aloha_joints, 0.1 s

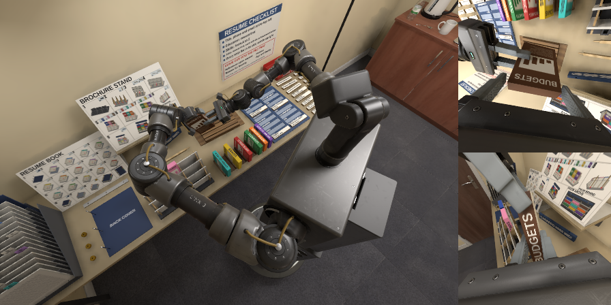R joints 80 49 -110 113 2 -19 -105, 593 -137 332, 61 67 -43, 76 -64 7, 24. L joints 96 7 -101 72 -43 15 129, 627 -87 382, 11 -61 -79, 60 67 -43, 110. Torso joints 921. Base. Camera 120 348 1184, 28 -40 -87, -85 -53 -3
[1.669, 0.118, -1.771, 1.264, -0.749, 0.266, 2.249, 1.00, 1.392, 0.858, -1.922, 1.968, 0.036, -0.329, -1.826, 0.22, 0.921, 0.000, 0.000, 0.000]

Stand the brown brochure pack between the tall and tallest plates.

[1.662, 0.121, -1.769, 1.269, -0.741, 0.258, 2.246, 0.64, 1.390, 0.860, -1.921, 1.970, 0.040, -0.330, -1.829, 0.00, 0.921, 0.000, 0.000, 0.000]
